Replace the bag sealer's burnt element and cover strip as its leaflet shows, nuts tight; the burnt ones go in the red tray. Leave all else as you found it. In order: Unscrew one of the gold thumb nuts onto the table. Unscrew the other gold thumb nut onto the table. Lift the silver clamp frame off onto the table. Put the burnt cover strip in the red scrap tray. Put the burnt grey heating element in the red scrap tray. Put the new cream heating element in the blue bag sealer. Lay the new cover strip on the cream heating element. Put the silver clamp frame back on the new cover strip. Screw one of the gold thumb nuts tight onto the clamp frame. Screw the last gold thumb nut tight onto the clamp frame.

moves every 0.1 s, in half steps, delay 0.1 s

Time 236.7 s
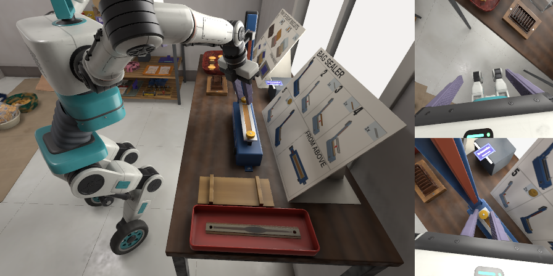C541 R541601422530592526566500425033e474521349 L450574496500600500566500425128e388518537

R500488500
R500482500
R496476496500500502500
R488470490498498502500
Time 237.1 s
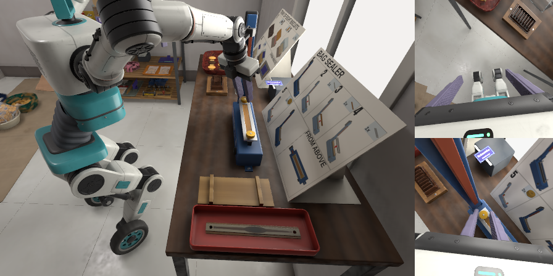C541 R540598422530592526566500425033e474520349 L450574496500600500567500425128e388518537

R471468479496492504500
R449466466492488508500
R432468454490486510500e451496470
R420470447488482510500e443496468
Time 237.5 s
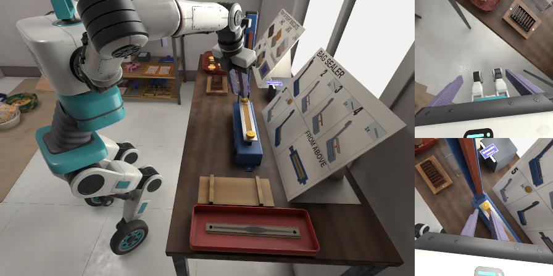C541 R532591416524594524570500429033e468520345 L450574496500600500567500425128e388518537

R418474443488482510500e443500468
R422478445488484512500
R430482450488484510500
R441486460488486508500
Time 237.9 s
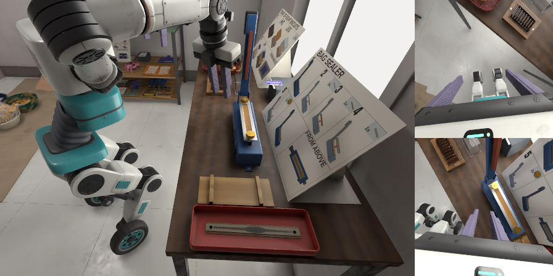C541 R516585404515597519579500438033e456520337 L450574496500600500566500425128e388518537

R457490471492490506500
R471494481494494506500
R484496489
R494498494
